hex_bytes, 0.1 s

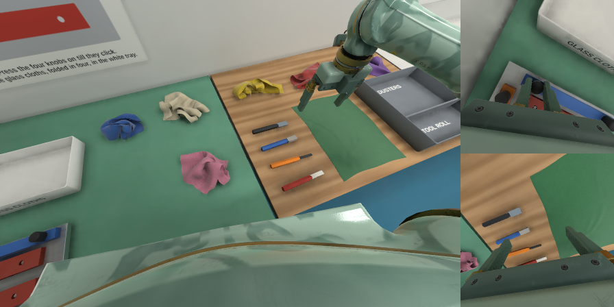R 272 341 350, 0 100 0, 99 0 17, 110. L -657 434 -65, -20 94 29, 81 0 58, 23. Base. Head -10 62. Camera 1282, 0 88 47, 100 0 0

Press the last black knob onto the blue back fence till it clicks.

800800800800800800000800800800800800800FF5800800800800800
